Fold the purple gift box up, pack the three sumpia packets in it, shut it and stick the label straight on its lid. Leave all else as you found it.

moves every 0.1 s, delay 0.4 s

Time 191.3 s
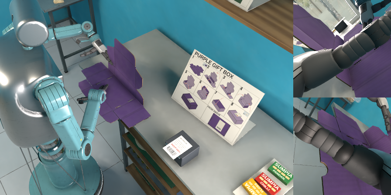C548 R431831537501600504508496600096t622501531i522651586m499664587e420795442 L431814606520596480432528568096t622499531i528355595m510339591e342769610

Ri513485517m517485519 L500501501m510503504
Ri512484517m516485519 Lm516491492
Ri506485517m510485519 Li501499499m512487487
Ri499486517m503485519 Lm503491490
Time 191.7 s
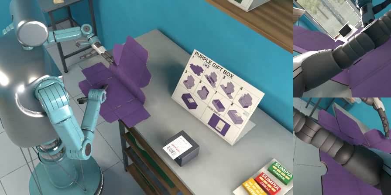C548 R432831537502600504508496600096t622501531i528650587m504663588e421795442 L431817606525594476433535566096t622499531i525357597m492358612e342772608

Ri491487516m495486519 Lm498496496
Ri485487516m488486519 L501500503
Ri483487516m485485519 L500499516501499501500
Ri484486515m486485519 L500499531502498502500
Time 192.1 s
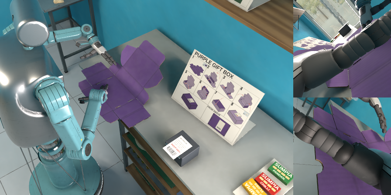C548 R433831537501600504511496599096t622501531i535650587m512663587e420795442 L431817607524594476433534566096t622499531i527356596m507348603e342772608

Rm491485519 L501501538503498503500
Ri496486516m499486519 L504505536503499503500
Ri504486517m508486519 L510512532503500503500
Ri512486517m515486519 L516518527503500503500
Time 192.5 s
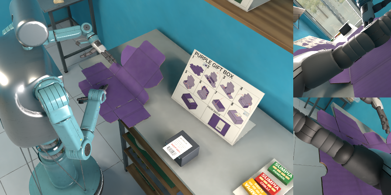C548 R431831538501600504508496600096t622501531i523651587m500663587e420796442 L430816611524594477432533566096t622499531i527356596m505347602e342771608

Ri513485517m517485519 L521521517503499503500
Ri513485517m517485519 L524520506
Ri510485516 L525514493502501502500
Ri503486516m506485519 L524505483
